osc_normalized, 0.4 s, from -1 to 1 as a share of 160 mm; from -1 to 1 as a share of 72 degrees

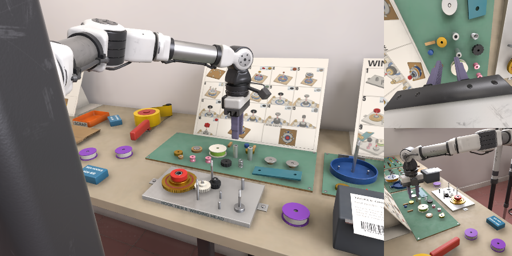R 825 -201 69, -2 0 -100, -98 20 2, 30. Base. Camera 44 -266 411, 89 24 -38, 24 -97 -5

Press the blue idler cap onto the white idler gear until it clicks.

[0.213, -0.131, -0.151, 0.000, 0.000, 0.000, 0.46, 0.000, 0.000, 0.000]
